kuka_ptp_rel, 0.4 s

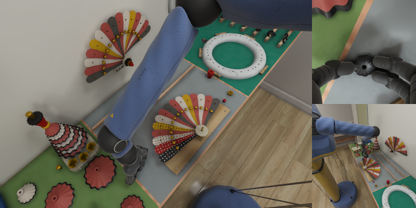R joints 74 0 -121 87 -58 -15 -117, 588 158 766, 1 0 -100, 42 -91 0, 30, tips 0 -28 159, 15 25 160, -15 25 160. Torso joints 915. Base. Camera 377 166 1590, 40 -32 -86, -72 -69 -8

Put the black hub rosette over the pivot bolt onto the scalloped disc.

PTP_REL {A1 1.49, A2 0.44, A3 0.92, A4 2.14, A5 -1.33, A6 0.35, A7 1.44}
GRIP(15.6)
SET_thumb({thumb_x 0.0, thumb_y 0.9, thumb_z -0.5})
SET_index({index_x 0.0, index_y -1.3, index_z -0.2})
SET_middle({middle_x 0.0, middle_y -1.3, middle_z -0.2})
